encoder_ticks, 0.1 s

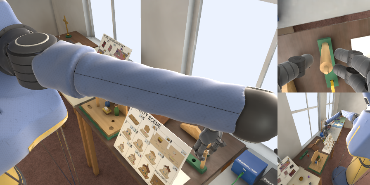R joints 90 76 -122 103 -58 -7 -37, 570 -627 135, 1 0 -100, -88 48 0, 35, tips 0 -30 176, 15 28 178, -15 28 178. Torso joints 916. Base. Camera -199 -813 1048, 63 49 -60, 61 -79 -1
3075,2916,659,3217,1383,1968,1631,35,0,-30,176,15,28,178,-15,28,178,916,0,0,2048

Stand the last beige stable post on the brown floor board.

3075,2916,659,3218,1384,1967,1631,31,0,-26,176,15,24,178,-15,24,178,916,0,0,2048
